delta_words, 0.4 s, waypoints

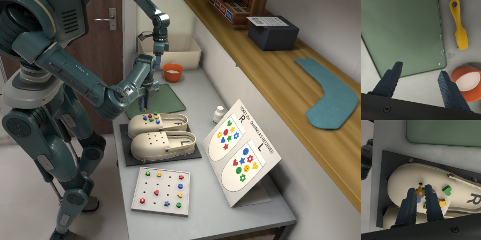R -74 752 1038, 0 100 0, 75 0 66, 15. L -35 688 1319, 0 100 1, 3 -1 100, 60. Base. Camera 868, 6 61 79, 99 -10 0

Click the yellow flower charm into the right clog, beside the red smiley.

R down 20 ccw 1 close 15 L right 0
